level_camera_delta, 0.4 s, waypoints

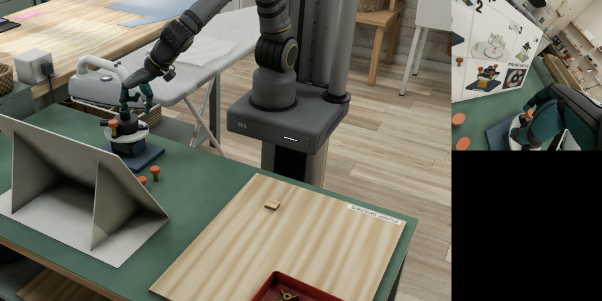R -216 611 1156, 0 100 0, -100 0 5, 21, tips 12 16 104, 13 63 105, 5 37 62. Base. Camera 811, 0 53 85, 100 -1 0

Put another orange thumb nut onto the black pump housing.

R528549481500417499499t500500500i500500500m500500499 B500500500
